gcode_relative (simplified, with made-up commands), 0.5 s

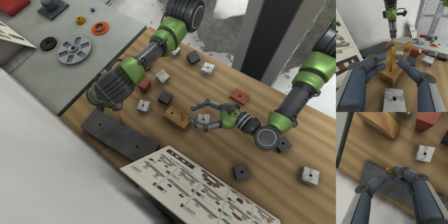R 599 -253 107, -7 -23 -97, -62 77 -14, 0, tips 0 -8 145, 12 9 147, -12 6 145. L 435 2 95, 55 -83 -9, -83 -55 0, 25, tips 0 22 146, 12 -21 147, -12 -21 147. Base. Camera 649 176 739, -23 -36 -91, -66 74 -13

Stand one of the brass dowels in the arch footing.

T1 G91 G1 X30.3 Y-17.8 Z16.4 A-26.6 B12.3 C22.2 S0.0
T1 M100 (middle) 0.0 -1.2 -0.1
T2 G91 G1 X0.0 Y0.0 Z0.0 A0.0 B0.0 C0.0 S25.7
